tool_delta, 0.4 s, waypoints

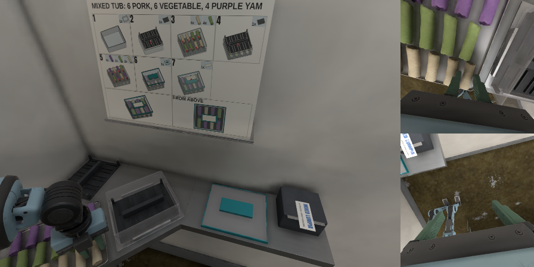R 410 365 62, 0 100 0, 97 0 -24, 110. L -298 558 237, 0 100 -2, 84 1 54, 28. Base. Head 14 35. Camera 1388, 0 57 82, 100 0 0

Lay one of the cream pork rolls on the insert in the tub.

R500500500 L499500504500501500500 B500500500
